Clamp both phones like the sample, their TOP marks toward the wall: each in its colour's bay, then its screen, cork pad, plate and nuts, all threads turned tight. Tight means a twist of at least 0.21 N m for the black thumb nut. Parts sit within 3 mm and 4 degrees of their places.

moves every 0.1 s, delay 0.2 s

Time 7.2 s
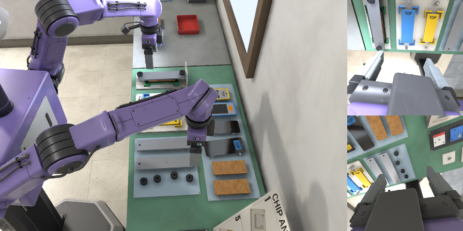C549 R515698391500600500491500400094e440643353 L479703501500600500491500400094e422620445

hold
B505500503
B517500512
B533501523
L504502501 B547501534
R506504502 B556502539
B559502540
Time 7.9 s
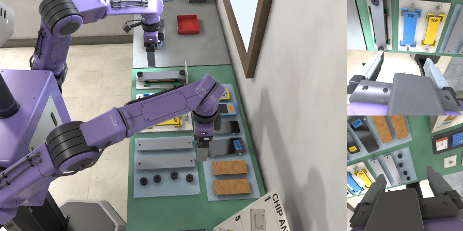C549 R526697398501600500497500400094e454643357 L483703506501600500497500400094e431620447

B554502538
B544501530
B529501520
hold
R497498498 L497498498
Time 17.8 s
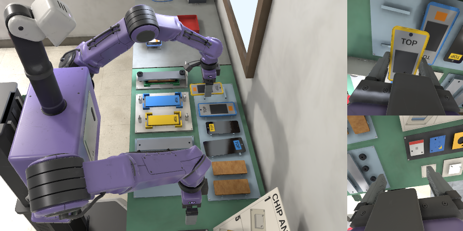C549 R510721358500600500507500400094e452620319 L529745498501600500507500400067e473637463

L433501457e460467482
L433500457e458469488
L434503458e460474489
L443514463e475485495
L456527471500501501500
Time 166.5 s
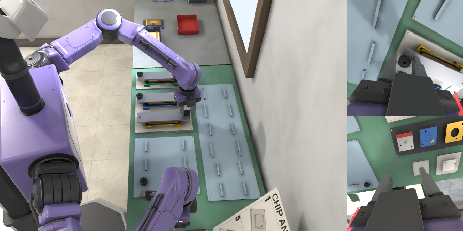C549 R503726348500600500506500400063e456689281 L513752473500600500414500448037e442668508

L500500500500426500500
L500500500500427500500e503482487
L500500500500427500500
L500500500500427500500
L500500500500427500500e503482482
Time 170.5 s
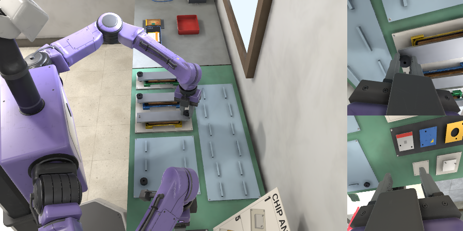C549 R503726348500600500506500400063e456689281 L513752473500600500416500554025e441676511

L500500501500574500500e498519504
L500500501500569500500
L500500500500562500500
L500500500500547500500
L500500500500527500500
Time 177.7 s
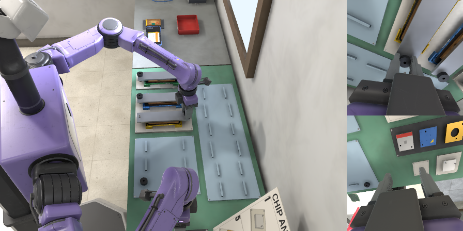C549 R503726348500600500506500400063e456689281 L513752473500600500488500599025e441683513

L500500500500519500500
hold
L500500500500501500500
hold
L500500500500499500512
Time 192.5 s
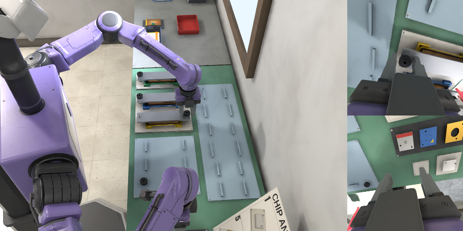C549 R503726348500600500506500400063e456689281 L513753473500600500401500488037e442672510

L499490500
L497482496
L489478481500497500500
L479480463500492500500e499482495
L470487447500483500500e501478490
L465493438500474500500e505477483
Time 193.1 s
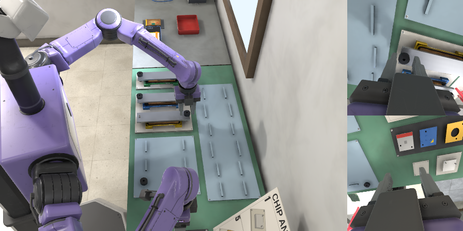C549 R503726348500600500506500400063e456689281 L511747470500600500401500486037e441667509

L463498435499468501500e509475475
L462500434499465501500e511475469
L462500434499463501500e511474463
L462500433500463500500e511474457
L462500433500463500500e510474452
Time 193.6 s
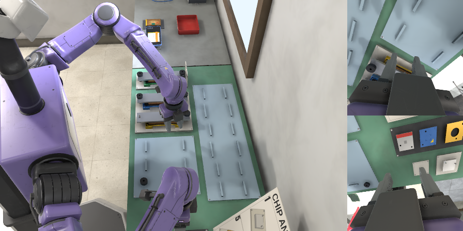C549 R503726348500600500506500400063e456689281 L497744443500600500415500447037e445657499

L462500433500464500500e508476448
L462500434499466500500
L463504436499471500500
L469516445499480500500
L476528458499489501500
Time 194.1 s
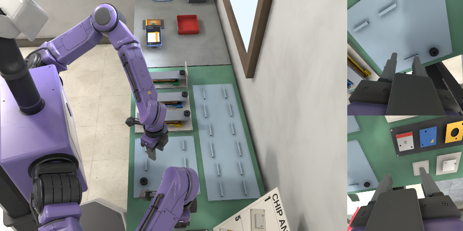C549 R503726348500600500506500400063e456689281 L480745414501600501454501411037e448646475

L487533476e510515472
L495528490e509516486
L500517498e505510496
Le502505499
L500501500500500499500
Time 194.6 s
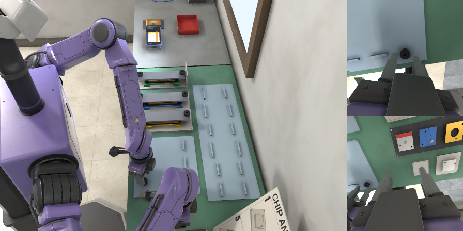C549 R503726347500600500506500400063e456689281 L473756400499600500467500406037e451650463

hold
hold
L500506500
L500511501
L500515501
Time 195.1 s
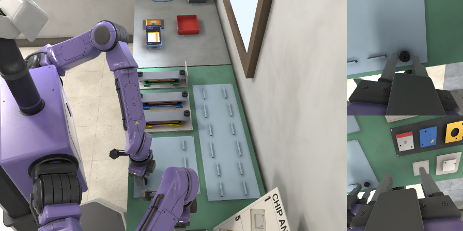C549 R503726348500600500506500400063e456690281 L473757400500600500467500406037e451650462

L500513500
hold
hold
hold
L500500501500500500480
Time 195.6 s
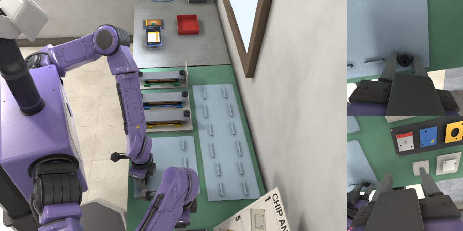C549 R503726348500600500506500400063e456690281 L473762400500600500467500406037e452652460

hold
hold
hold
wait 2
L500491500
L499480501e496491509
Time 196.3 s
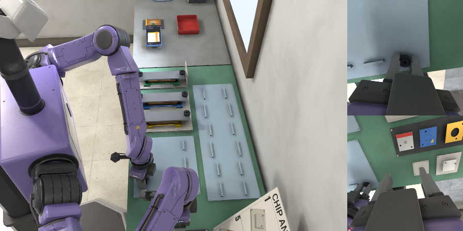C549 R503726348500600500506500400063e456690281 L473762400500600500467500406026e452652461

L499462504500498500500e491481517
L498451512500494500500e485473524
L497456531500478500500e477465530
L495471551500460500500e471463533
L493488563500444501500
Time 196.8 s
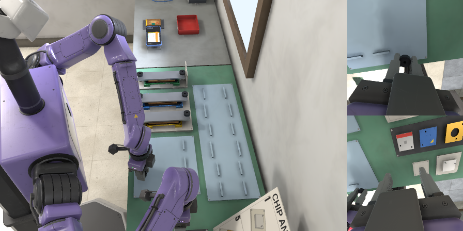C549 R503726347500600500506500400063e456689281 L472747404501600500475500403026e447643468

L493496565500436501500
L493499564500432501500e466469514
L494500563500431500500e467472511
L493500563500432500500e468476508
L493500564501432500500e470479505
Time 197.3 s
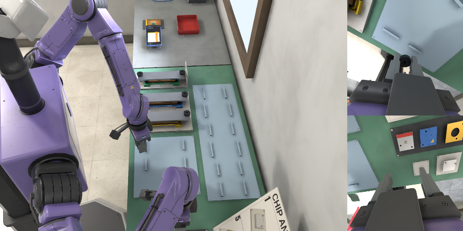C549 R503726348500600500506500400063e456689281 L469744431500600499562499421026e433629478

L494500564501432500500
L494500564501434501500
L494501564500445500500
L494504561500458500500e485495512
L495510545501476500500e496501511
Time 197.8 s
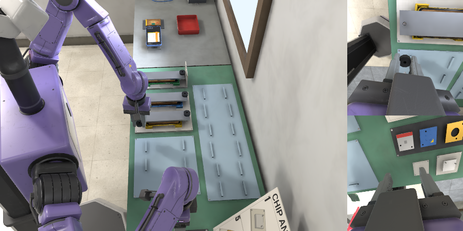C549 R503726348500600500506500400063e456689281 L466744458500600499600500508026e421621480

L497515527
L498513511
L500507503
hold
hold
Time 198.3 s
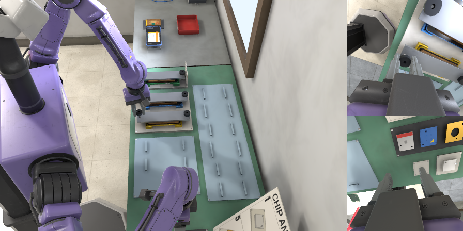C549 R503726348500600500506500400063e456689281 L465748471500600500596500529026e421622483

hold
hold
L501502500
L501503500
L500505500
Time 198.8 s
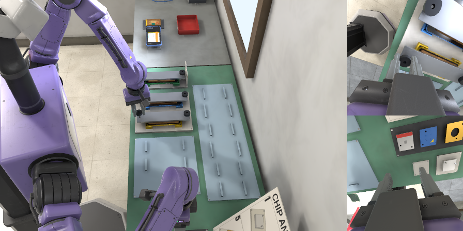C549 R503726348500600500506500400063e456689281 L465748471500600500596500529026e421622483

L500506500
L500507500
L500507500
hold
hold
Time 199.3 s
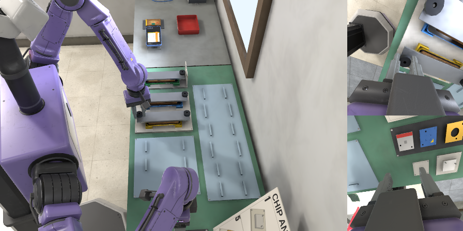C549 R503726348500600500506500400063e456689281 L465751470500600500596500529026e424624482

L500500500
hold
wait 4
L500500500500517500500
L500500500500535500500
L500500500499555500500e496509531
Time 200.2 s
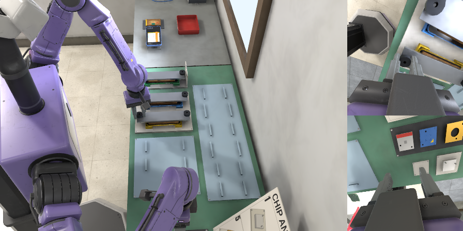C549 R503726348500600500506500400063e456689281 L465751470500600500596500529026e424624482

L500500500499565500500
L500500500499571500500e494518544
L500500500500573500500
L500500500500573500500e493524544
L500500500500573500500
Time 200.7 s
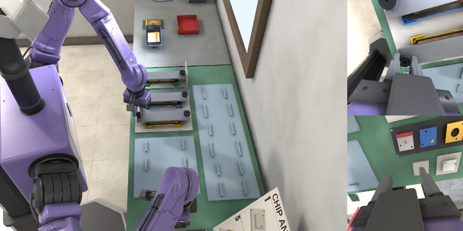C549 R503726348500600500506500400063e456689281 L465751470500600500584500445026e422629497

L500500500499573500500e493528539
L500500500500574500500e494527534
L500500500500573500500
L500500500500573500500e494527528
L500500500500573500500
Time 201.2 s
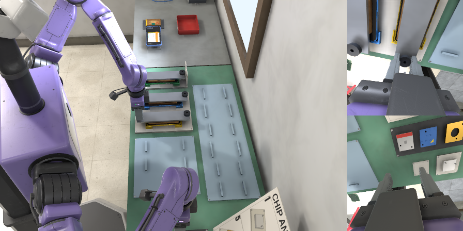C549 R503726348500600500506500400063e456689281 L465751470500600500488500401026e419640513

L500500501500574500500e494526522
L500500501500574500500
L500500501500573500500e495524516
L500500501500573500500
L500500501500573500500e496522513
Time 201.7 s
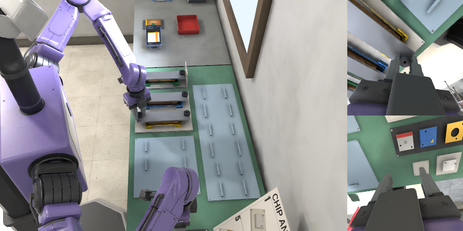C549 R503726347500600500506500400063e455689281 L465751470500600500406500466026e416651522

L500500501500574500500
L500500501500574500500e496520511
L500500501500574500500
L500500501500574500500e496518508
L500500501500574499500
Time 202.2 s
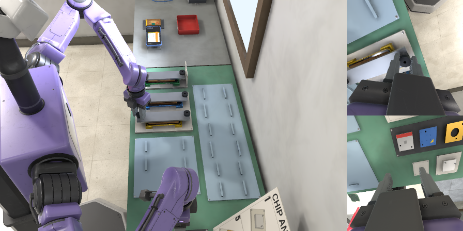C549 R503726347500600500506500400063e455689281 L465751470500600500427500569026e415659527

L500500500500572499500
L500500500500566500500e498513505
L500500500500556500500
L500500500500537500500
hold
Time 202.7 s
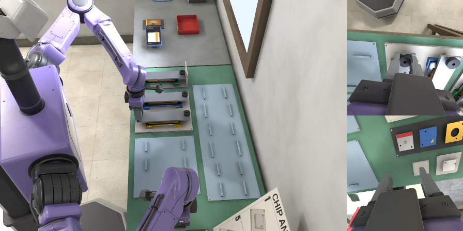C549 R503726348500600500506500400063e456689281 L465751470500600500524500597026e413666529

hold
hold
hold
L500500500500500500512
hold
hold
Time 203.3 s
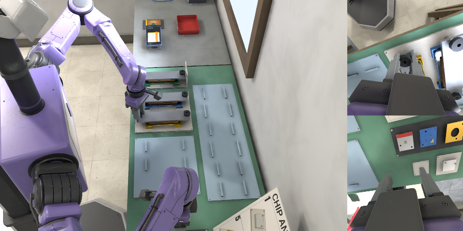C549 R503726348500600500506500400063e456689281 L465751470500600500547500589026e413666529

L500500500
L500500500500491500500
L500500500500475500500
L500500500500455500500e501493498
L500500500500440500500
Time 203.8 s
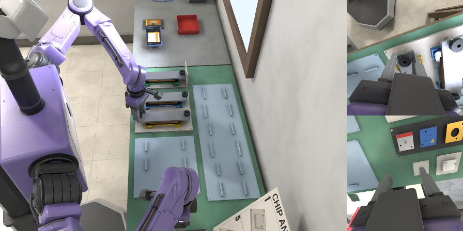C549 R503726348500600500506500400063e456689281 L465751470500600500537500593038e413666529

L500500500500432500500
L500500500500428500500e503485494
L500499500500427500500
L500499500500427500500e503485493
L500500500500427500500
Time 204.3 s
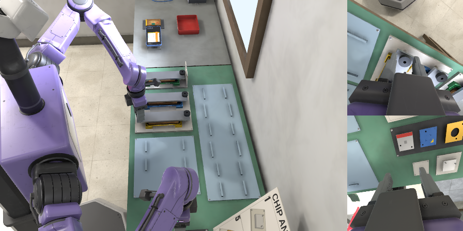C549 R503726348500600500506500400063e456689281 L465752470500600500443500582038e414660527

L499500500500427500500e504482490
L500500500500426500500
L500500500500426501500e504480488
L500500500500426500500
L500500500500427500500e504479485
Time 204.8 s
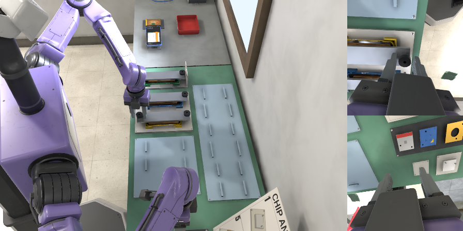C549 R503726348500600500506500400063e456689281 L465752470500600500401500486038e416652522

L500499500500427500500
L500499500500427500500e505478481
L500499500500427500500
L500500500500427500500
L500500500500427500500e506475471
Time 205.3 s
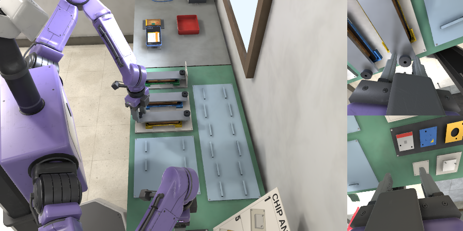C549 R503726348500600500506500400063e456689281 L465751470500600500467500405038e418642514

L500500500500427500500
L499500500499427500500
L499500501499427500500e506477464
L500500501500427500500
L500500500500427500500e506483462
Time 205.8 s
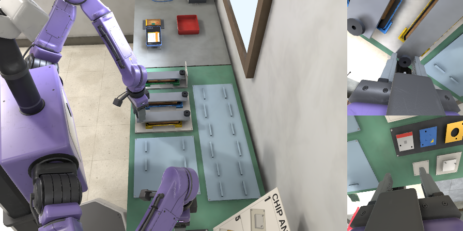C549 R503726348500600500506500400063e456689281 L465752470500600500570500428038e421631500

L500500500500431500500
L500499500500438500500
L500499500500453500500
L500500500500472500500
L500500500500488500480
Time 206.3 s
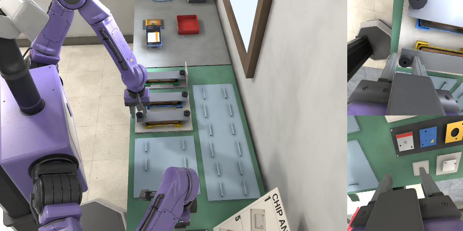C549 R503726348500600500506500400063e456689281 L465751470500600500598500519038e424624484

hold
hold
L500500500500500500500
L500500500500509500500e499502509
L500500500500526500500
L500500500500545500500
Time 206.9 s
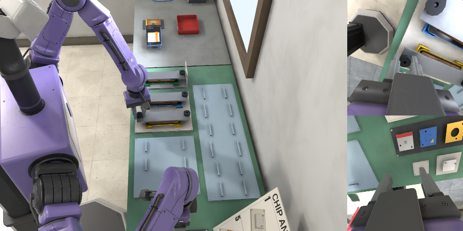C549 R503726348500600500506500400063e456689281 L465751470500600500596500529026e424624483

L500500500500560500500e496511534
L500500500500569500500
L500500500499573500500
L500500500499574501500e493523543
L500500500500573500500
